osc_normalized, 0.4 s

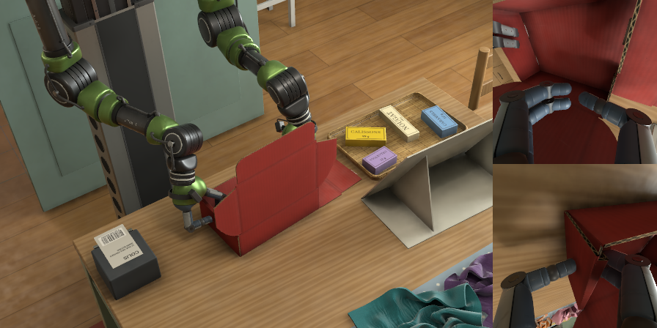R 490 -72 31, 32 35 -88, -14 94 32, 3, tips 0 -6 120, 12 13 129, -12 14 128. L 531 130 92, 26 -49 -83, 11 87 -48, 9, tips 0 14 129, 12 -13 130, -12 -12 130. Base. Camera 1532 -591 1293, -63 38 -68, 57 82 -7

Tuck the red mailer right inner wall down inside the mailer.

[0.000, 0.000, 0.000, 0.000, 0.000, 0.000, 1.00, 0.000, 0.000, 0.000, 0.000, 0.000, 0.000, 0.000, 0.000, 0.000, 0.077, -0.423, 0.107, -0.222, 0.091, -0.059, 0.94, 0.000, -0.019, -0.013, 0.000, 0.012, -0.010, 0.000, 0.013, -0.005, 0.000, 0.000, 0.000]
